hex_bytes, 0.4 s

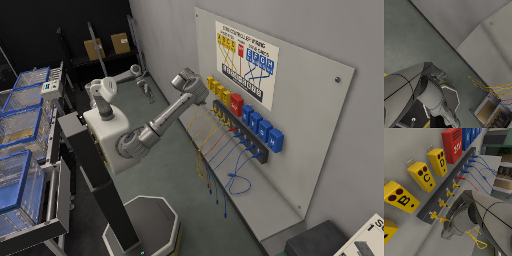R -10 828 1380, 30 73 62, 59 37 -72, 0, tips 18 39 122, 19 60 123, 7 48 67, -11 47 60. L -398 866 1565, 33 38 -86, -14 -89 -44, 104, tips 9 10 133, 25 -112 135, 6 -113 135, -11 -113 131. Base. Camera 1856, -6 60 80, 100 10 0

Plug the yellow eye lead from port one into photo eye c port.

999A1964B6CD8A2ABCFF080180280C800800800800800800800800800800800800800800800000800800800800800800800800800800800800800800800
